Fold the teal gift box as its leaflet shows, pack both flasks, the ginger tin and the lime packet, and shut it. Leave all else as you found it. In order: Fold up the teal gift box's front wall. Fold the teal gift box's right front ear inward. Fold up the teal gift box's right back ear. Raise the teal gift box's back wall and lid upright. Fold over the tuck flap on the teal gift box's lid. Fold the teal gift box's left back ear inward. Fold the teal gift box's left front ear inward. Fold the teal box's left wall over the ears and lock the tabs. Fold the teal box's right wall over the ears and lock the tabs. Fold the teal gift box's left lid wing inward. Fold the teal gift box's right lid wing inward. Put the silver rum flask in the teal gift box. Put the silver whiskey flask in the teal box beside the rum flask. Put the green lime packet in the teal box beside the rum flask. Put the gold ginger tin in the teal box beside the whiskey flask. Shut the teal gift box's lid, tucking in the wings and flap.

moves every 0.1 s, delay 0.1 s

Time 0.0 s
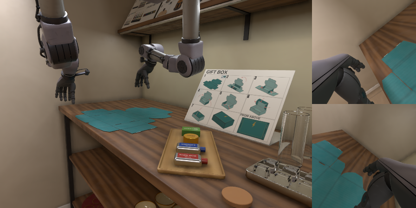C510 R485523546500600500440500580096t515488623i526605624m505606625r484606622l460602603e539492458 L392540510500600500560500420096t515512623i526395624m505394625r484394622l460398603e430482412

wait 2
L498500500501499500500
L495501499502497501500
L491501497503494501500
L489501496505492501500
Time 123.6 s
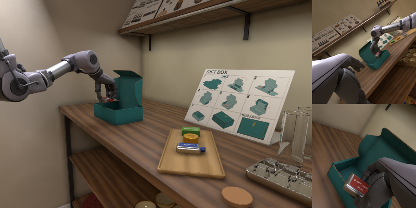C510 R440535500504600509548490587040t515518624i523573625m505574625r487574622l467568609e392512404 L328511497542590511413543477096t515512623i526394624m505393626r484394622l460397603e258512421

R518499552501524498500
R529499546501523498500
R522498528501514499500
R509498510501505499500
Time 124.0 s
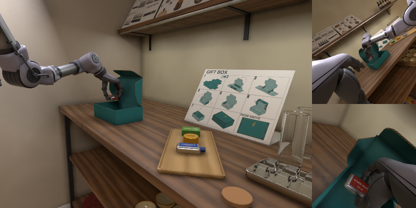C510 R448535520508599507574489566040t515518624i523573625m505574625r487574622l467568609e389503426 L328511497542590511413544477096t515512623i526394624m505393626r484394622l460397603e258512421

hold
hold
hold
hold
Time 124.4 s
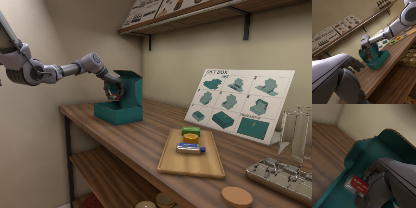C510 R448535521509599508575488565040t515518624i523573625m505574625r487574622l467568609e391501429 L328511497542590511413544477096t515512623i526394624m505393626r484394622l460397603e258512421

R501500500
hold
hold
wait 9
R500503500
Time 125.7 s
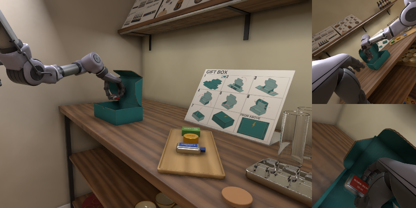C510 R449535521509599508575488565040t515518624i523573625m505574625r487574622l467568609e391501429 L328511497542590511413544477096t515512623i526394624m505393626r484394622l460397603e258512421

R500521500
R501539500500501500500
R500544499
R500536500
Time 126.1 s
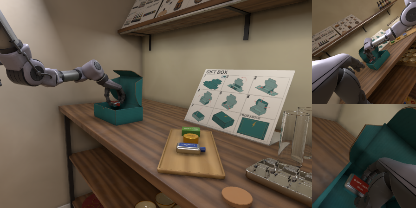C510 R449546521509599507576488564040t515518624i523573625m505574625r487574622l467568609e391501428 L328511497542590511413544477096t515512623i526394624m505393626r484394622l460397603e258512421

R500527501
R500518500t501525494r500497499
R500511500
R500506500
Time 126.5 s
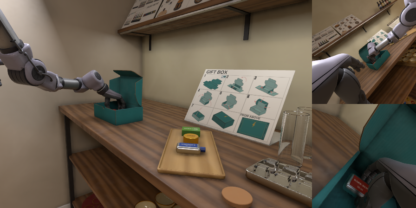C510 R449557521509599508576488564040t515518624i523573625m505574625r487574621l467568609e392501428 L328511497542590511413544477096t515512623i526394624m505393626r484394622l460397603e258512421

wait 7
Rt501519496i500491498m500494498r500498500
Rt500506499i500497499m500498499r500499500
Rt500499500i500501500m500501500r500501500
Rl500501500
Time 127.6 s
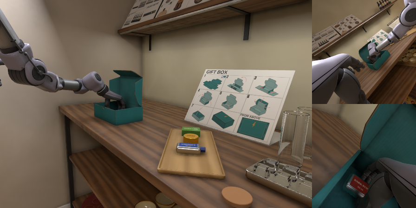C510 R449558521509599508576488564042t514517624i523574625m505575625r487575622l467568609e393501428 L328511497542590511413544477096t515512623i526394624m505393626r484394622l460397603e258512421

Ri500501500m500501500r500501500l500502500
Rt500499500m500501500r500501500
Rt500497500i500503500m500503500r500503500l499504500
Rt500494500i501507500m500506500r499506500l498508500
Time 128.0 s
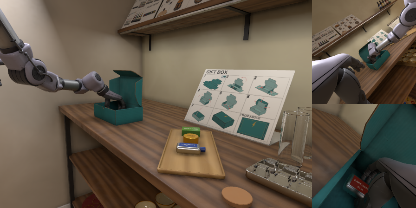C510 R449558521509599508576488564046t514515624i523576625m505576625r487577622l467570609e393501428 L328511497542590511413544477096t515512623i526394624m505393626r484394622l460397603e258512421

Rt501496500i501505500m500504500l498511500
Rt501499500r500502500
R500499500
R500490500
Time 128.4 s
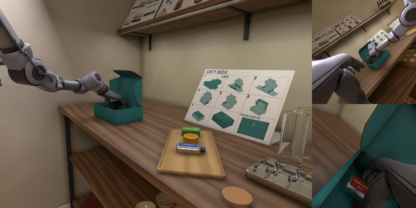C510 R449558521509599508576488564055t515511624i524581625m505581625r486582622l465581609e393501428 L328511497542590511413544477096t515512623i526394624m505393626r484394622l460397603e258512421

R500477500
R500459499
R500447495500498500500
R501453477500490500500
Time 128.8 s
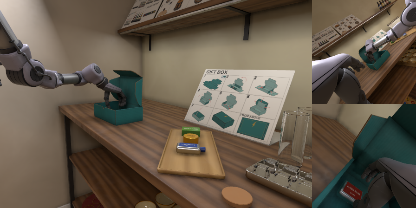C510 R449545521509599508576487564054t515512624i524581625m505581625r486581622l465582609e391502428 L328511497542590511413544477096t515512623i526394624m505393626r484394622l460397603e258512421

R502470456499482500500
R503488441499478500500
R503495436500476501500
R503498435500476501500
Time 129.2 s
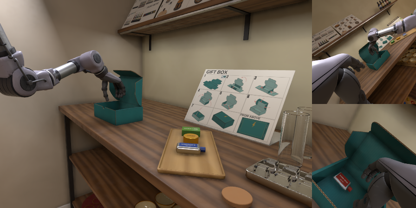C510 R449533502507599511556487582054t515512624i524581625m505581625r486581622l465582609e394509412 L328511497542590511413544477096t515512623i526394624m505393626r484394622l460397603e257512421

R502499439499477500500
R501499462499485500500
R500500486
hold
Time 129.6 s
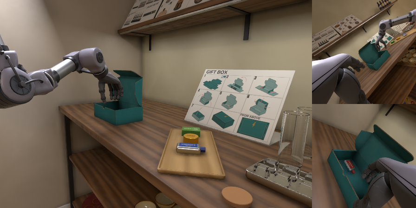C510 R450533481505599512533487594054t515512624i524581625m505581625r486581622l465582609e408511383 L328512496542590511413544477096t515512623i526394624m505393626r484394622l460397603e257512421

hold
hold
hold
hold
B500499499
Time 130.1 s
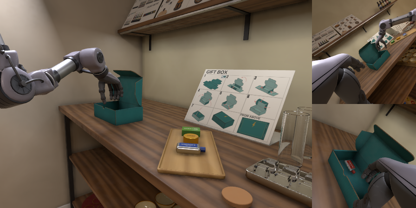C510 R450533481505599511533488594054t515512624i524581625m505581625r486581622l465582609e408511382 L328511497542590511413544477096t515512623i526394624m505393626r484394622l460397603e258512421

B500495492
B500488477
B499480460
B499472446
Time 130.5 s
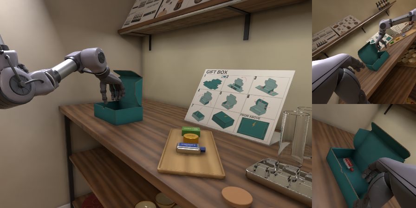C510 R454533477505599511536488593054t515512624i524581625m505581625r486581622l465582609e410511379 L333511496542590510412544480096t515512623i526394624m505393626r484394622l460397603e261512422

B498468438
B498466434
B498467435
B498471443
